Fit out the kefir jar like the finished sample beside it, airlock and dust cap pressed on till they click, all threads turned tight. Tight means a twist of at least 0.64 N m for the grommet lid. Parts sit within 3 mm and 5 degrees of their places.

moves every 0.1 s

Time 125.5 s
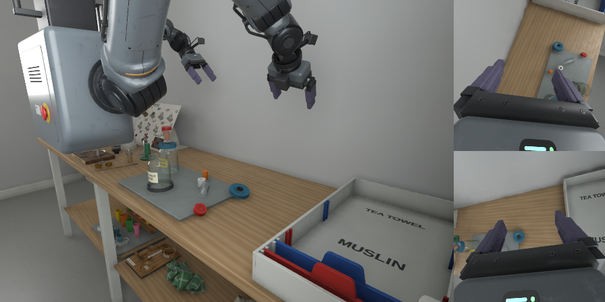C515 R545511442531570564577521440094e480450335 L476498547558576471445510417094e361463559

R500479500e500479500 L500479500e500479500
R500480500e500479500 L500480500e500480500
R500480500e500479500 L500480500e500480500
R500479500e500479500 L500479500e500479500
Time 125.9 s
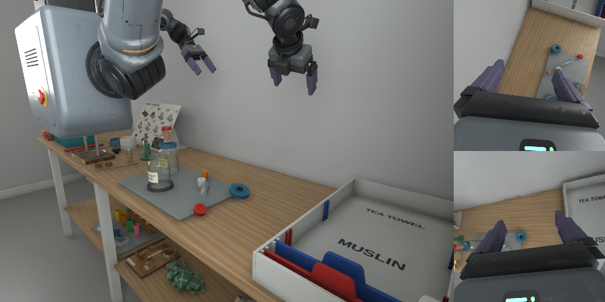C515 R545502442531570564577521440094e480440335 L476489547558576471445510417094e361454559

R500480500e501479500 L500479500e500479500
R500479500e500479500 L500479500e500479500
R500480500e500480500 L500480500e500480500
R500480500e500480500 L500481500e500480500
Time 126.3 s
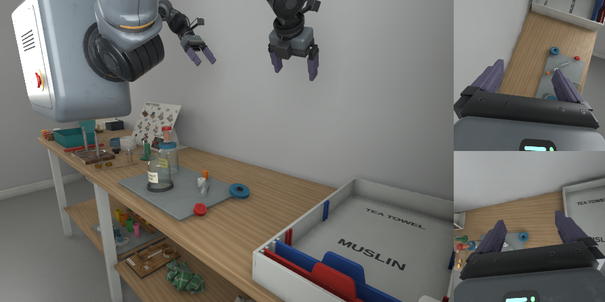C515 R545493442531570564577521440094e480431335 L476480547558576471445510417094e361445559

R500479500e500480500 L500480500e500480500
R500479500e500480500 L500479500e500480500
R500481500e501480500 L500480500e500480500
R500480500e501479500 L500480500e500479500
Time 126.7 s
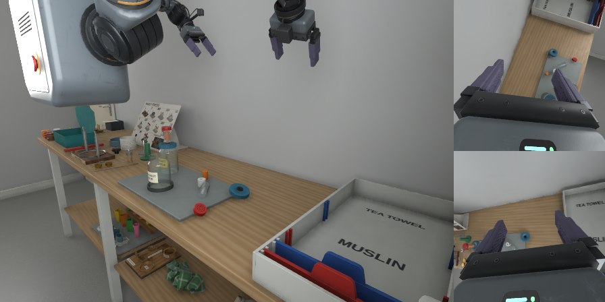C515 R545484442531570564577521440094e480422335 L476471547558576471445510417094e361436559

R500479500e500478500 L500479500e500479500
R500478500e500478500 L500478500e500479500
R500478500e500478500 L500478500e500478500
R500479500e500479500 L500479500e500478500
